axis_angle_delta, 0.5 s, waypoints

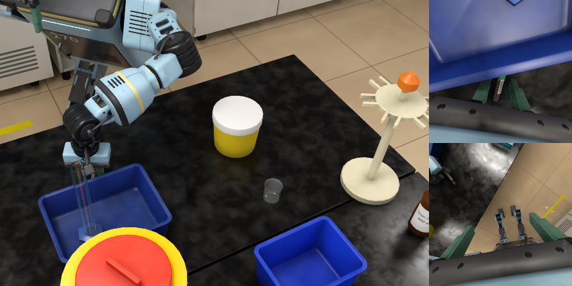R 431 24 348, 0 0 -100, 0 -100 0, 110. L 609 275 29, -1 0 -100, 30 -95 0, 36. Camera 1399 789 1101, -68 -16 -71, -28 96 5

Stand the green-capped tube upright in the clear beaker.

right position: 0.0 0.0 0.0
left position: 1.0 0.1 -0.8; rotation: 0.05 -0.95 -0.30 1.3
